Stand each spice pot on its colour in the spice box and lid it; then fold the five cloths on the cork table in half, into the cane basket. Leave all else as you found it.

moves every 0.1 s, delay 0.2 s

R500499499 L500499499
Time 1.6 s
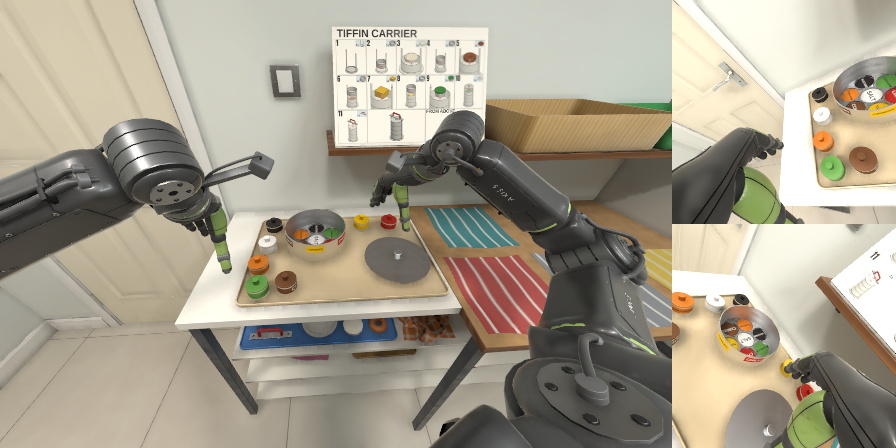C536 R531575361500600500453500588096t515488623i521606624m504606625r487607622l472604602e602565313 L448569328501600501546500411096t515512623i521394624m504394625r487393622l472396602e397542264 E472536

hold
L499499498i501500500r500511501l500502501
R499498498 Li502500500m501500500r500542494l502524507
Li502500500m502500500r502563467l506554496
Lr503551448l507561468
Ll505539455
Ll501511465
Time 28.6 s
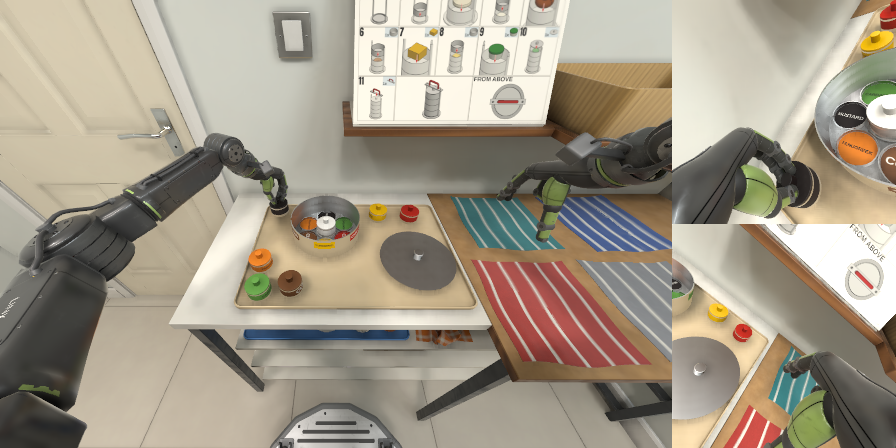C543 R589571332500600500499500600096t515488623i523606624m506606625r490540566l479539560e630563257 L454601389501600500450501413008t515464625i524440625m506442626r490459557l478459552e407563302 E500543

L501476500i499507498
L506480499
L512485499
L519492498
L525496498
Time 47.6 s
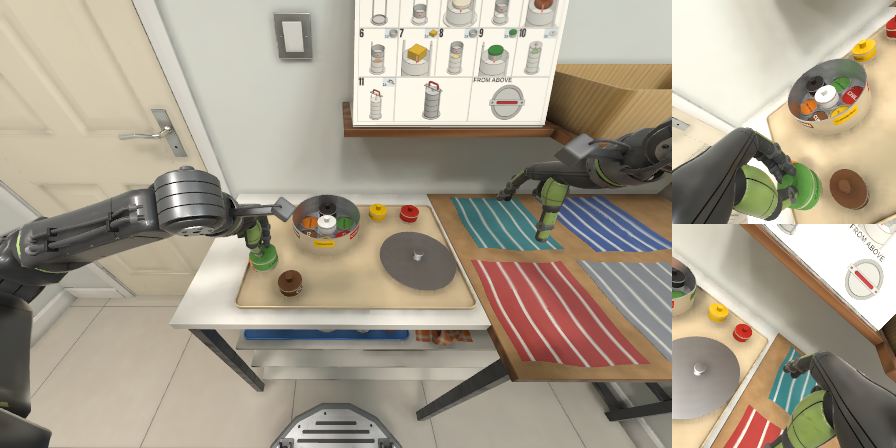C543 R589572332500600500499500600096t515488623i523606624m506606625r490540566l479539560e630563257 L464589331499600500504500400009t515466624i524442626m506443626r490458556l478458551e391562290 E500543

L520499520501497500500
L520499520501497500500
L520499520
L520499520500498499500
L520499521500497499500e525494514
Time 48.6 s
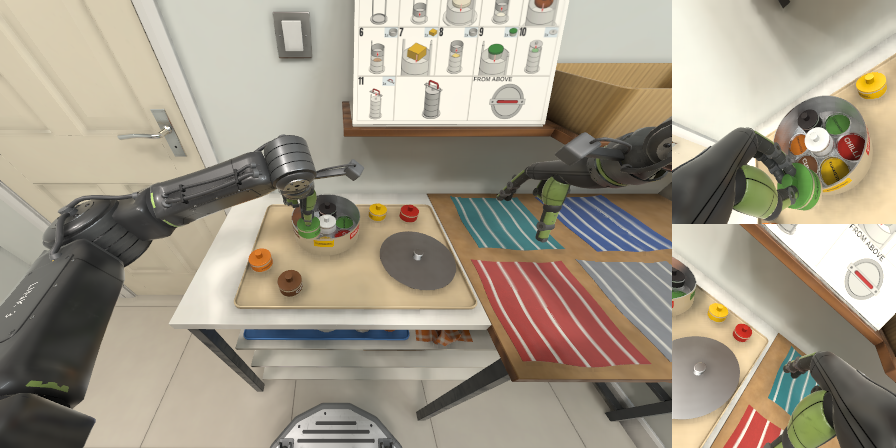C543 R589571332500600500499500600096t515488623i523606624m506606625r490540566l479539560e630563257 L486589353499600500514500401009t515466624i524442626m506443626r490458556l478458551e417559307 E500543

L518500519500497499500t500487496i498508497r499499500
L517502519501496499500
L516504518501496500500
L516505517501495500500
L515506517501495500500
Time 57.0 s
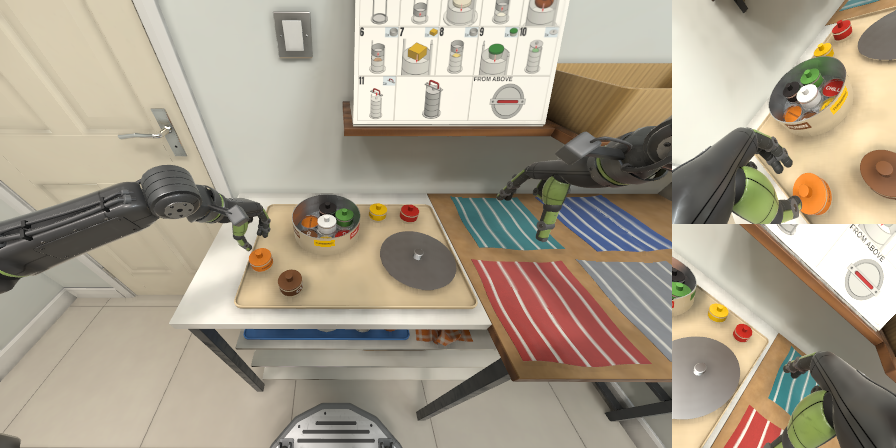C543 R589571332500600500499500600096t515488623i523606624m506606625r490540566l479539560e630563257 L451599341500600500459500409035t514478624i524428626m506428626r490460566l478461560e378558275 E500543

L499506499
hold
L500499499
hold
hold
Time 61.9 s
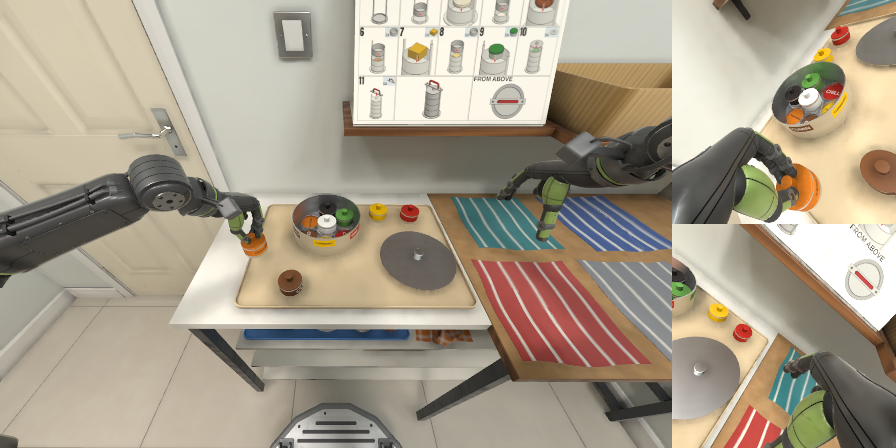C543 R589571332500600500499500600096t515488623i523606624m506606625r490540566l479539560e630563257 L451591342500600500457500409009t515468624i524444625m506444626r490458556l478459551e379555277 E500543

L514497520500504500500
L516499523500504500500
L516500523500504500500
L516500523501505500500
L516499524501505500500
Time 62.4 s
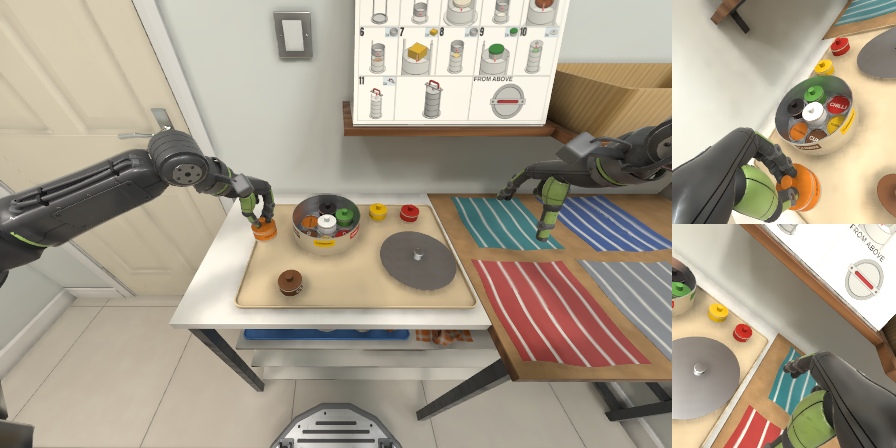C543 R589571332500600500499500600096t515488623i523606624m506606625r490540566l479539560e630563257 L458589352500600499452499412009t515468624i524444625m506444626r490458556l478459551e387555287 E500543

L517498524501504500500
L517498524500504499500
L516499523500505499500e522497518
L515499523501504500500
L515498522501504500500
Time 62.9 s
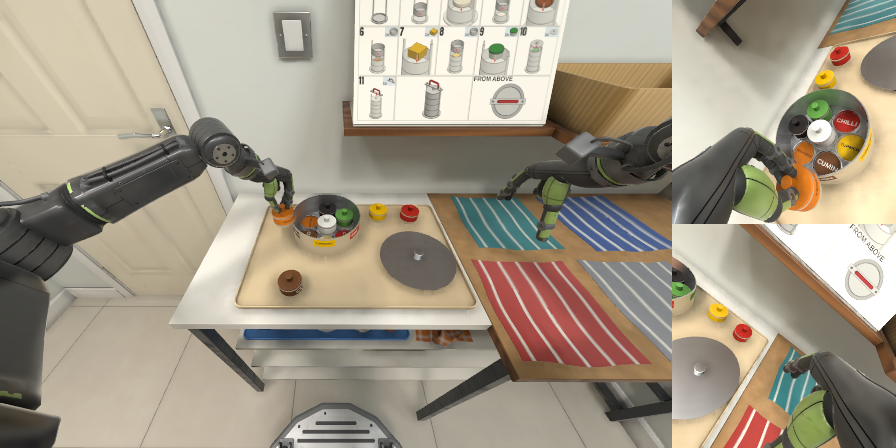C543 R589571332500600500499500600096t515488623i523606624m506606625r490540566l479539560e630563257 L468589365500600499444499417009t515468624i524444625m506444626r490458556l478459551e398555297 E500543

L515499522501504500500
L514499521501504500500
L513500519500504500500
L510503515500503500500
L507508510501502500500
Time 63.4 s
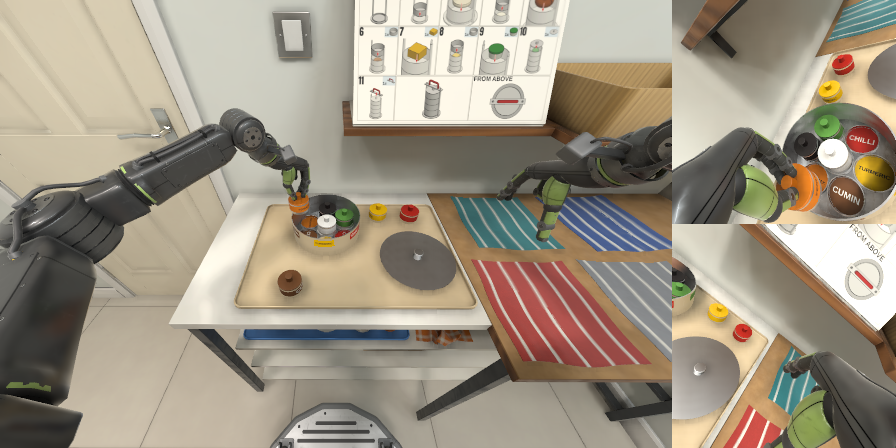C543 R589571332500600500499500600096t515488623i523606624m506606625r490540566l479539560e630563257 L477589379500600499437499422009t515468624i524444625m506444626r490458556l478459551e412555305 E500543

L503513505
L500517501
L499519499
L499519499
L499518499
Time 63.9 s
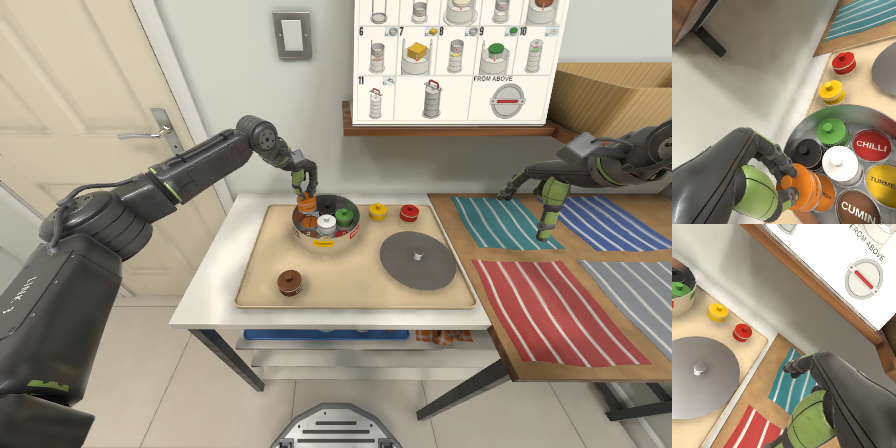C543 R589571332500600500499500600096t515488623i523606624m506606625r490540566l479539560e630563257 L479596382500600500436500423009t515468624i524444625m506444626r490458556l478459551e415559306 E500543

L500517499
L499509499
L499502499
hold
hold
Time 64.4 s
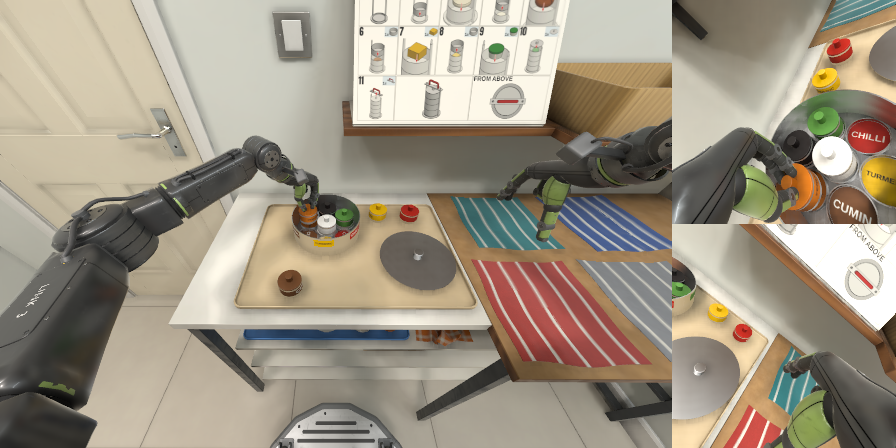C543 R589571332500600500499500600096t515488623i523606624m506606625r490540566l479539560e630563257 L479604382500600500436500423009t515468624i524444625m506444626r490458556l478459551e415563306 E500543

L500499499
L500501499e501497501
L501502500
L500502500
L501503500
L500503500
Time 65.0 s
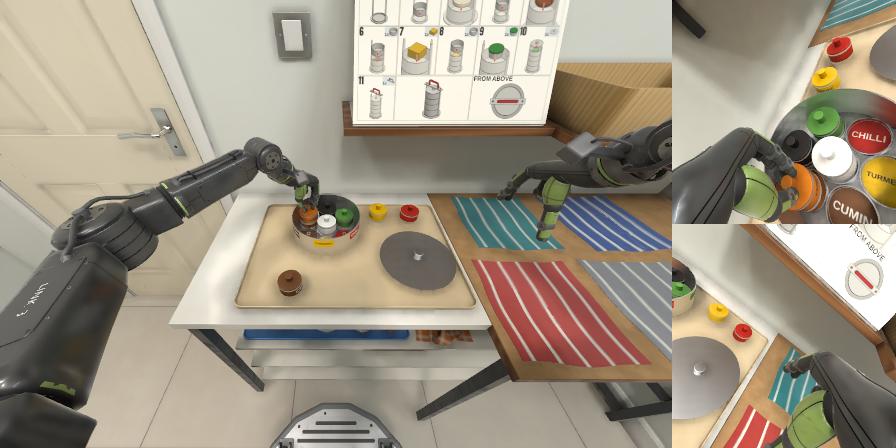C543 R589571332500600500499500600096t515488623i523606624m506606625r490540566l479539560e630563257 L480606383500600500436500423009t515468624i524444625m506444626r490458556l478459551e415562306 E500543

L500503499
L499503499
L499503499
L499503499
L499503499
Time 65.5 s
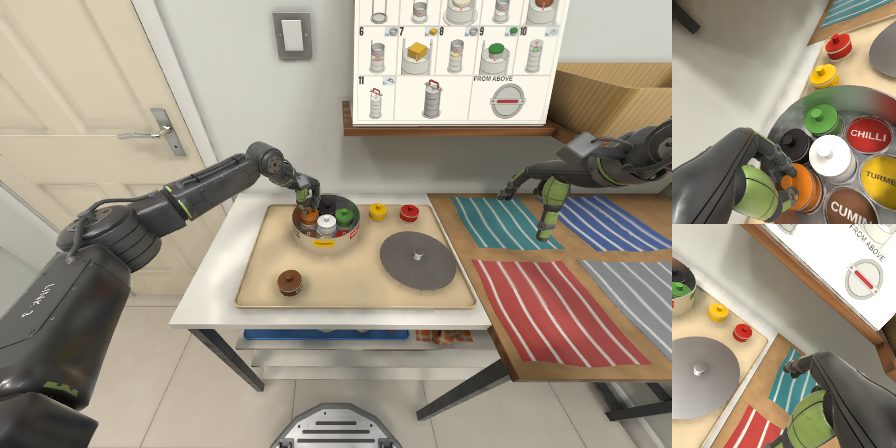C543 R589571332500600500499500600096t515488623i523606624m506606625r490540566l479539560e630563257 L480608383500600500436500423009t515468624i524444625m506444626r490458556l478459551e416563306 E500543

L500503499
L499503499
L499499499
hold
hold
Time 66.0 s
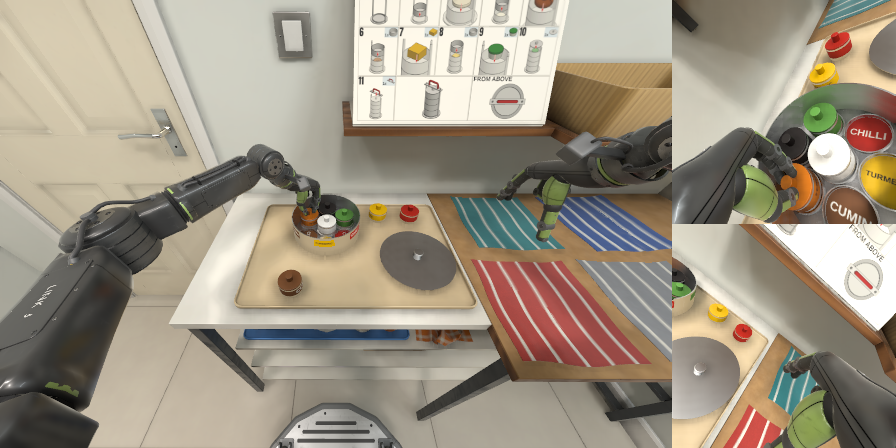C543 R589571332500600500499500600096t515488623i523606624m506606625r490540566l479539560e630563257 L480609383500600500436500423008t515468624i524445625m506444626r490458556l478459551e416564306 E500543

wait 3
Lt501489497i499504499m500504499
Lt500496499i500502499m500501499
Lt500501500i500499500m500499500
Lt500503500i500497500m500497500
Lt500505500i500495500m500495500
Lt500510500i500487500m500487500r500500502l500501501
Lt500506500i499486499m500487499r500502506l501502505
Lt500501500i499488499m500491499r500501505l500501504
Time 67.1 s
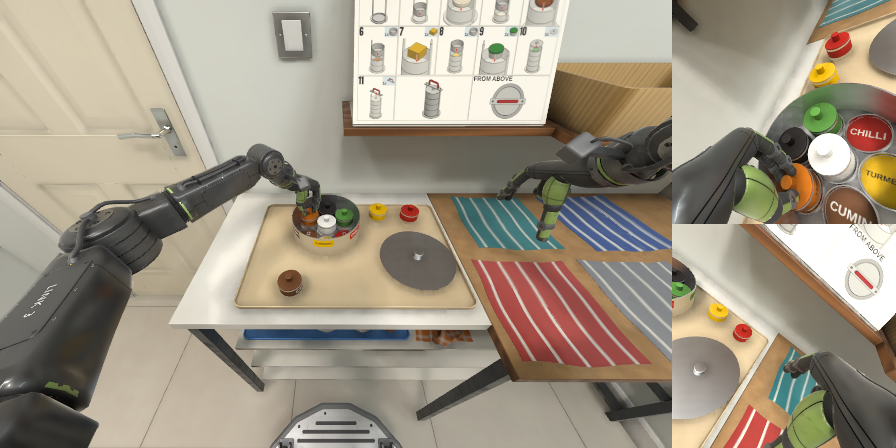C543 R589571332500600500499500600096t515488623i523606624m506606625r490540566l479539560e630563257 L480609383500600500436500423017t515472625i524440625m506440626r490458556l478459551e416564306 E500543

Li499496500m500498500l500501503
Li500502501m500502501r500500502l500500502
Li500504501r500500502
Lt500498500i500499500m500501500r500501504l501500504
Lt500500499i500502500m500501500r500500502l501500502
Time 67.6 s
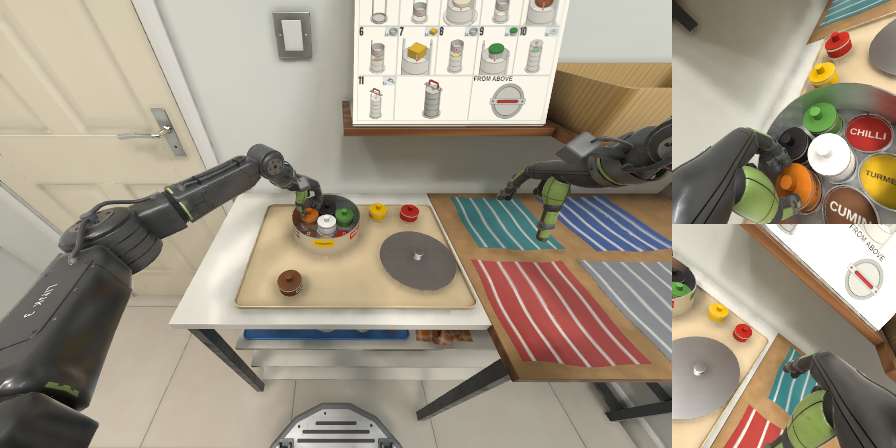C543 R589571332500600500499500600096t515488623i523606624m506606625r490540566l479539560e630563257 L480609383500600500436500423030t515475625i523429625m506430626r490459562l478461556e416564306 E500543

Lt500500499r500500502
Lt500501500m500501500r500500501l500500501
L499498499
L499490499
L499482499t500501500i500499500m500499500
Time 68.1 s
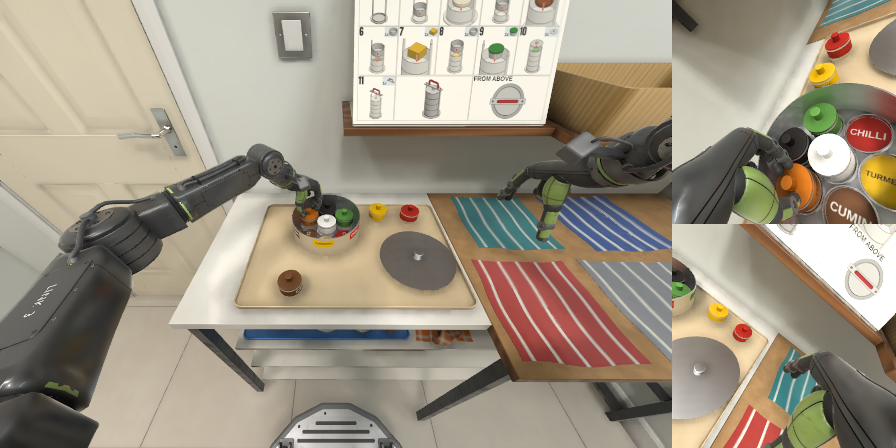C543 R589571332500600500499500600096t515488623i523606624m506606625r490540566l479539560e630563257 L480609383500600500436500423028t515475624i523432626m506432626r490459566l478461560e416564306 E500543

L499477498
L499478497
L498483492500497499500
L497489485500494499500m500499500
L496494478500492500500
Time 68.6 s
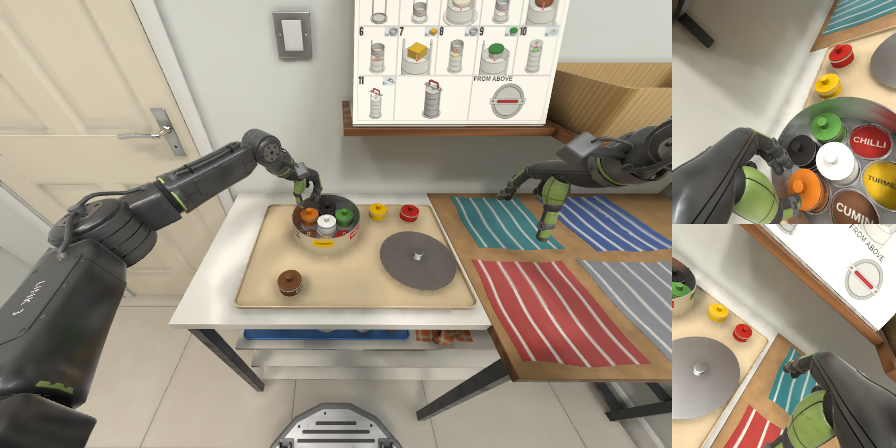C543 R589571332500600500499500600096t515488623i523606624m506606625r490540566l479539560e630563257 L480599381500600500437500422030t515476624i523431626m506431626r490460566l478461560e414560306 E500543

L496497473500490500500t500501500i500499500
L496499470500489500500e482495491
L496499469500489500500
L496498469500488500500
L495499467499488500500t500501500i500499500m500499500
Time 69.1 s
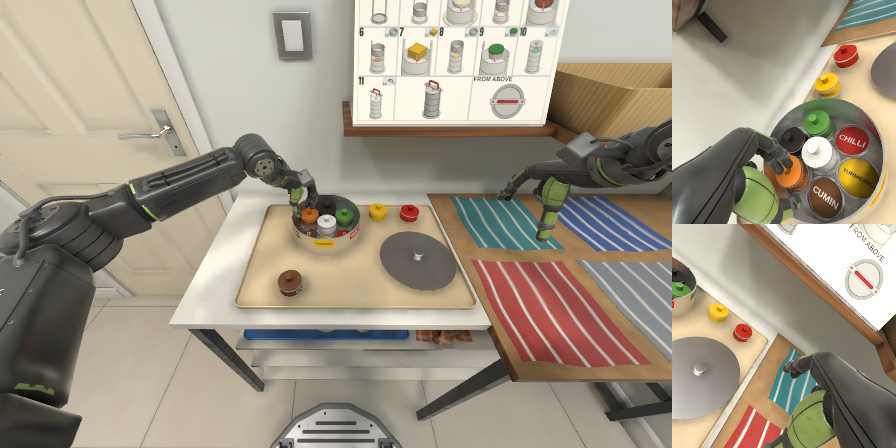C543 R589571332500600500499500600096t515488623i523606624m506606625r490540566l479539560e630563257 L478598367500600501453501412031t515476624i524430626m506430626r490460566l478461560e404558301 E500543

L495498467499488500500
L495499467500487500500
L495499467500487500500
L495499467499488500500t500501500e494494496
L496498468499489500500e496495497
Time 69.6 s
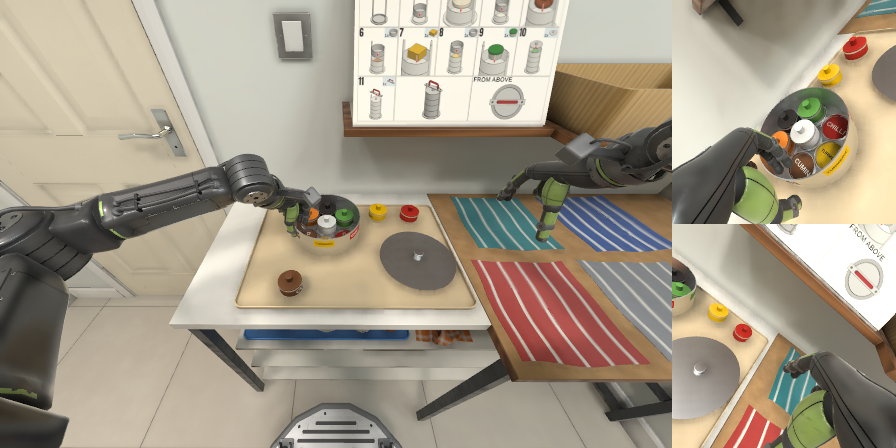C543 R589572332500600500499500600096t515488623i523606624m506606625r490540566l479539560e630563257 L476598349500600501475501403033t515477624i524429626m506429626r490460566l478461560e397558297 E500543

L496499469499489500500i500499500m500499500e497498498
L496498471500489500500
L495499472500489500500
L496499473500490500500
L497499475499491500500
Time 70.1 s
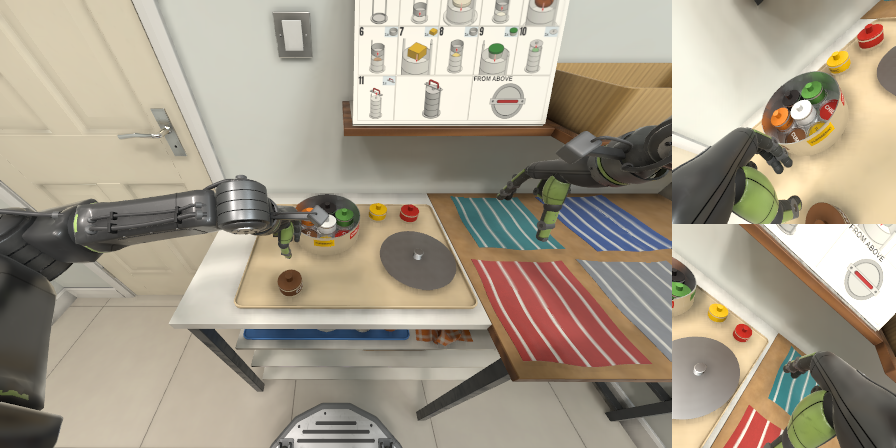C543 R589571332500600500499500600096t515488623i523606624m506606625r490540566l479539560e630563257 L474597333501600501496501400035t515478624i524428626m506428626r490460566l478461560e396556296 E500543

L498502479499492500500
L498507484499494501500
L498513491
L498515496500499500500
L499510498
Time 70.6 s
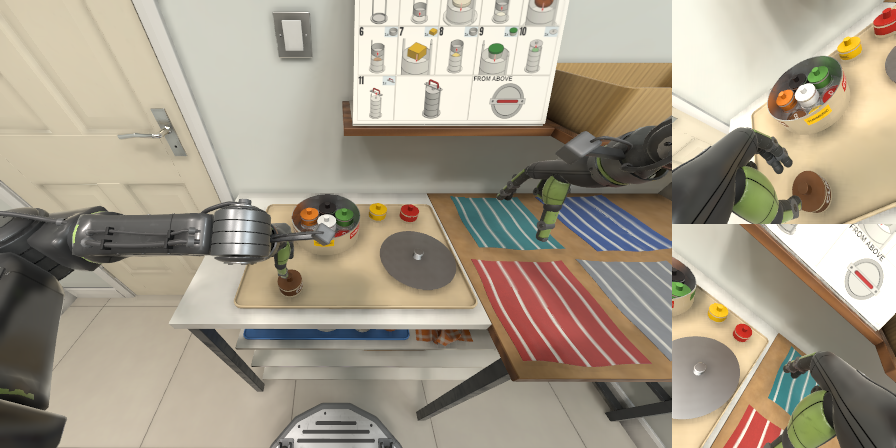C543 R589571332500600500499500600096t515488623i523606624m506606625r490540566l479539560e630563257 L473600324500600500509500400035t515478624i524428626m506428626r490460566l478461560e397558297 E500543

L499503499
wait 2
L499500499
L500503499
L500505499
L500505499
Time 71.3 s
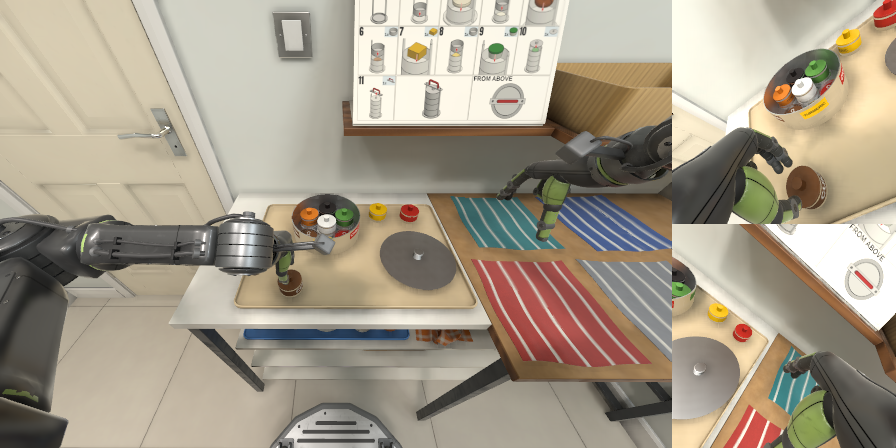C543 R589571332500600500499500600096t515488623i523606624m506606625r490540566l479539560e630563257 L473604323501600500509500400035t515478624i524428626m506428626r490460566l478461560e398560297 E500543

L500504499
L500504499
L500505499
L499505499
L499505499e500498500
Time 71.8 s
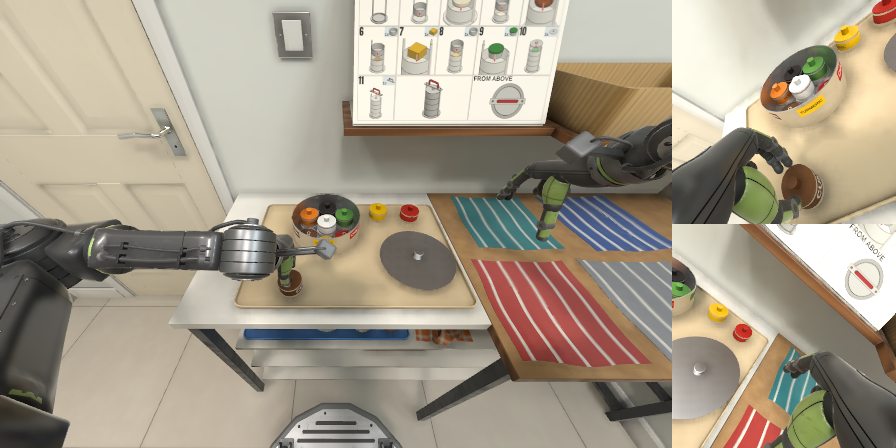C543 R589571332500600500499500600096t515488623i523606624m506606625r490540566l479539560e630563257 L473607323501600500509500400035t515478624i524428626m506428626r490460566l478461560e398562297 E500543

L499505499e501499500
L499503499
L499501499
L499500499
hold
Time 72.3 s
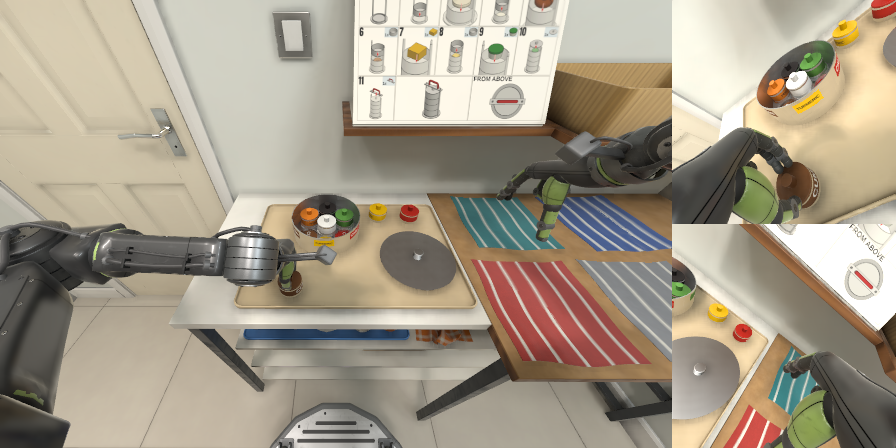C543 R589571332500600500499500600096t515488623i523606624m506606625r490540566l479539560e630563257 L473610323501600500509500400035t515478624i524428626m506428626r490460566l478461560e398562297 E500543

hold
Lt500495500i500506499m500506499
hold
Li500505500
Lt500496500i500504500m500504500
Lt500496500i500504500m500504500
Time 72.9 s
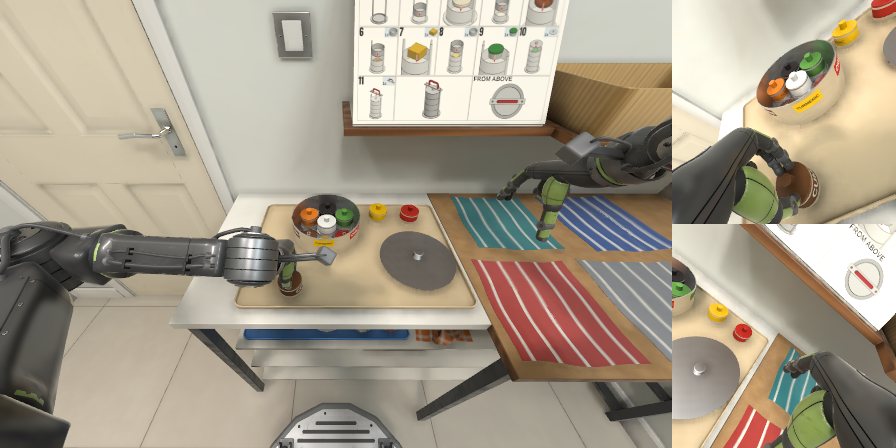C543 R589571332500600500499500600096t515488623i523606624m506606625r490540566l479539560e630563257 L473610323501600500509500400024t515473624i524434625m506434625r490460566l478461560e398562297 E500543

Li500505500m500504500
Lt500496500i500504500m500504500
Lt500496500i500504500m500504500
Lt500496500i500505500m500504500
Lt500496500m500505500
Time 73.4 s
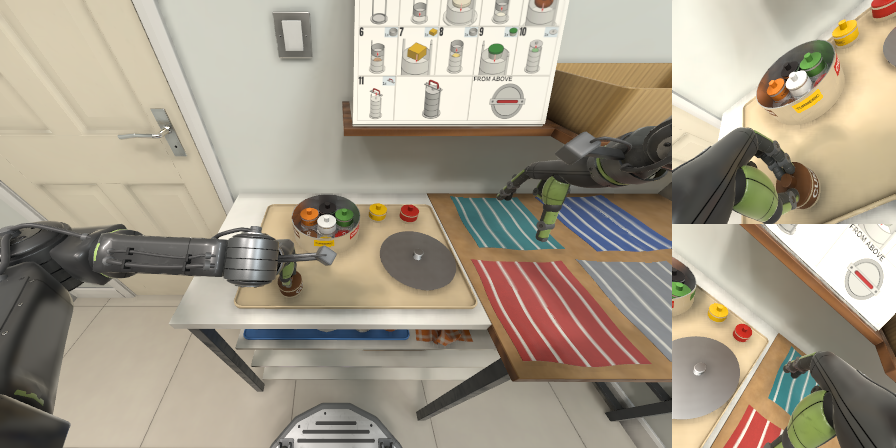C543 R589571332500600500499500600096t515488623i523606624m506606625r490540566l479539560e630563257 L473610323501600500509500400013t515468624i524440625m506439625r490460566l478461560e398562297 E500543

Lt500499500i500501500m500501500
Lt501494498i499501499m500502499r500500499l501500499
Lt501489496i499504498m500504497r500500497l501500497
Lt501487496i499505498m500506497
Li499506498r500500497l501500497
Lr500500497l501500498
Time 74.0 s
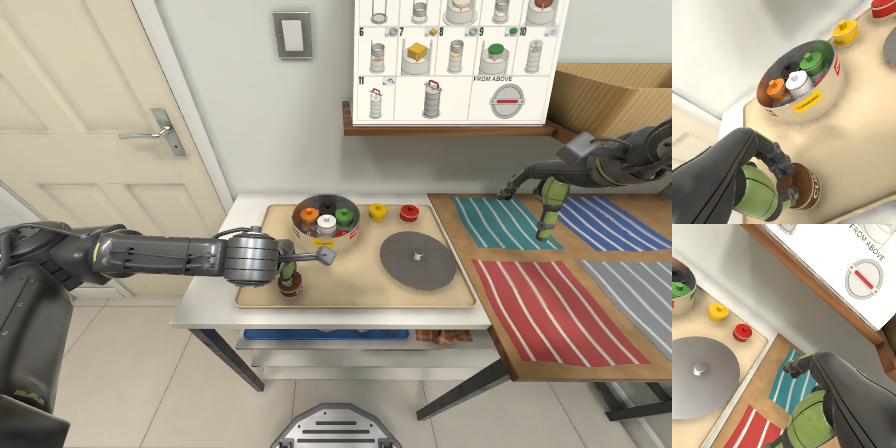C543 R589571332500600500499500600096t515488623i523606624m506606625r490540566l479539560e630563257 L473610323501600500509500400010t515466624i524441625m506441625r490460564l479461558e398562297 E500543

Ll501500498
Lr500500497l500500498
hold
L499496499r500499497l500500498
L499489499
L499482500r500499498l500499498
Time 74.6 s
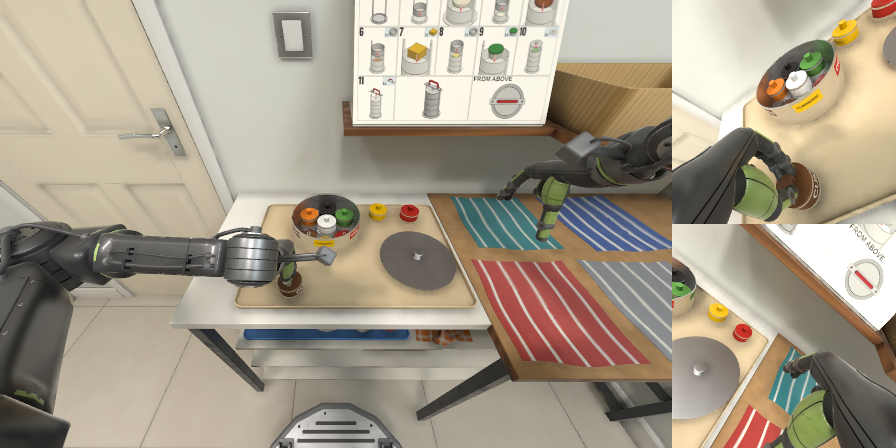C543 R589571332500600500499500600096t515488623i523606624m506606625r490540566l479539560e630563257 L473609323501600500509500400009t515466624i524442625m507441625r490460559l479461554e398562297 E500543

L499479499
L499478499
L499479499r500499499l500499499
L500478500
L500476500
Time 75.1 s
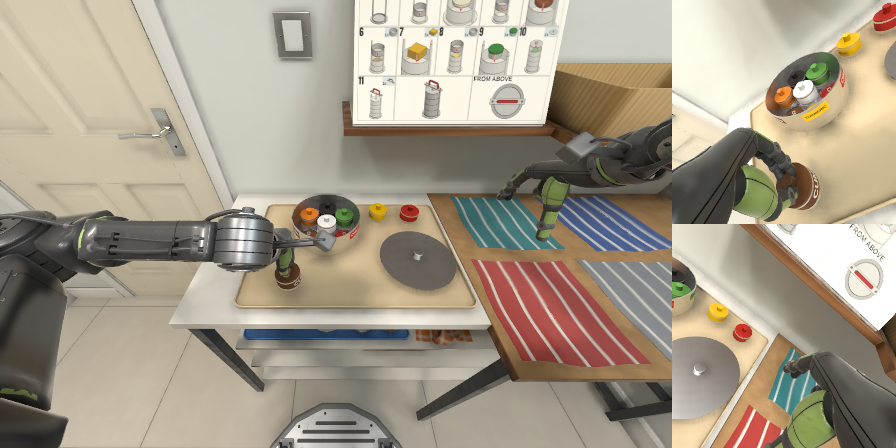C543 R589571332500600500499500600096t515488623i523606624m506606625r490540566l479539560e630563257 L473599323501600500509500400009t515466624i524442625m507441625r490459557l478459552e398557297 E500543

L499477502r500499499l500499499
L500482507500499500500
L501488513500498500500
L502494520500497500500e506494504
L502498526500496500500
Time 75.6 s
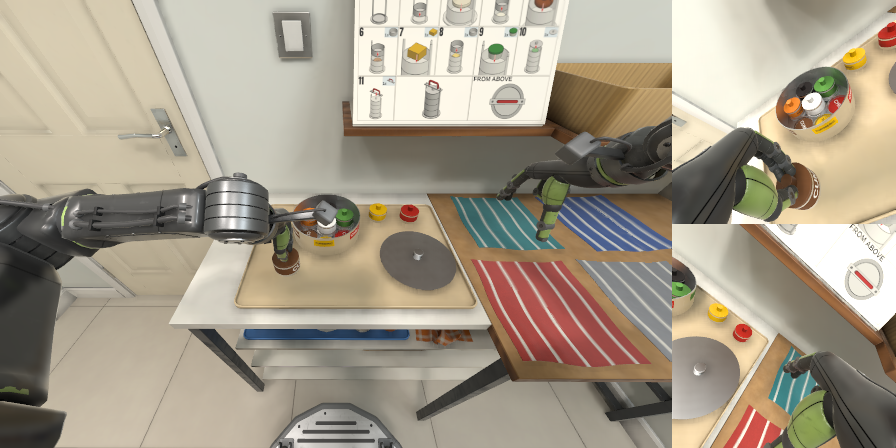C543 R589571332500600500499500600096t515488623i523606624m506606625r490540566l479539560e630563257 L474589327500600500511500401009t515466624i524442625m507441625r490457556l478458551e400552298 E500543

L503499528500496500500
L503499528501496500500
L503499528501495500500
L503499528501495500500
L503499528501496500500
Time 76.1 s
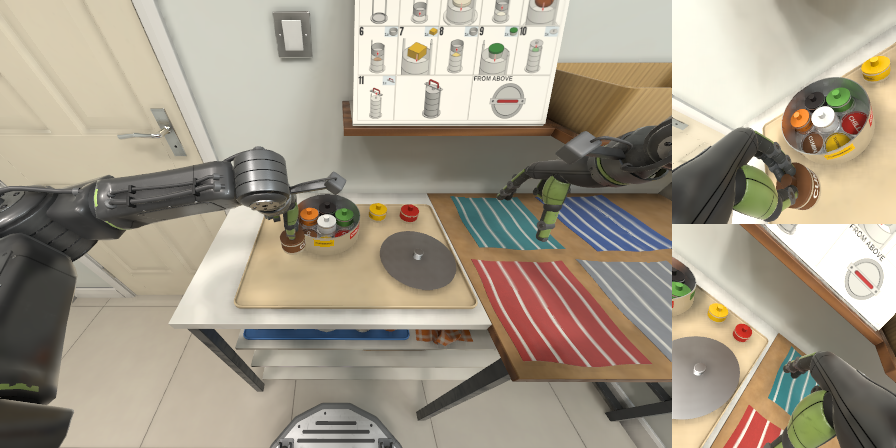C543 R589571332500600500499500600096t515488623i523606624m506606625r490540566l479539560e630563257 L476589342500600499519499402009t515466624i524442625m507441625r490457556l478458551e405551302 E500543

L503499528500496500500
L503499527500495499500e515496507
L503499526501496499500
L503499525501496500500
L502501522501496500500
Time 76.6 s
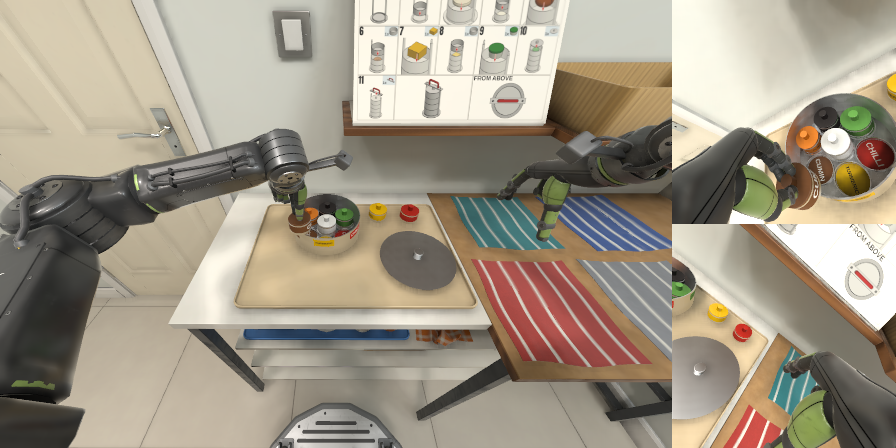C543 R589571332500600500499500600096t515488623i523606624m506606625r490540566l479539560e630563257 L478588358501600499527499404009t515466624i524442625m507441625r490457556l478458551e413550305 E500543

L502505517501497500500
L501510511
L500515505
L499518501
L499519499
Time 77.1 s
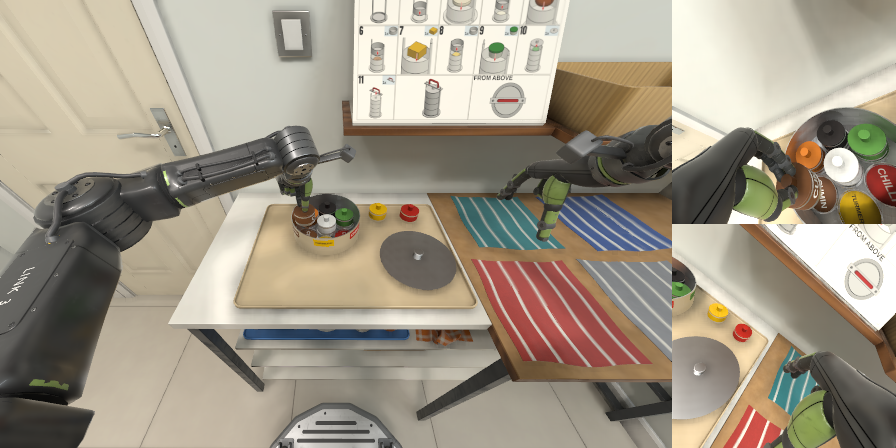C543 R589571332500600500499500600096t515488623i523606624m506606625r490540566l479539560e630563257 L479593367500600500531500405009t515466624i524442625m507441625r490457556l478458551e417553308 E500543

L499518499
L499517499
L499514499e501506500
L499507499e500501500
hold
